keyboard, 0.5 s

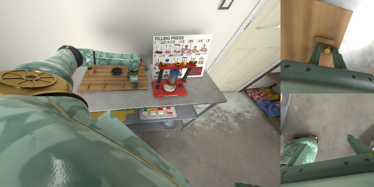R 526 637 -142, 0 100 0, 77 0 -64, 110. L -42 534 458, 0 100 0, 5 0 -100, 32. Base. Head 40 55. Camera 1358, 0 82 58, 100 0 0

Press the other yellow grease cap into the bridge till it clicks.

L> a1 r10 x32
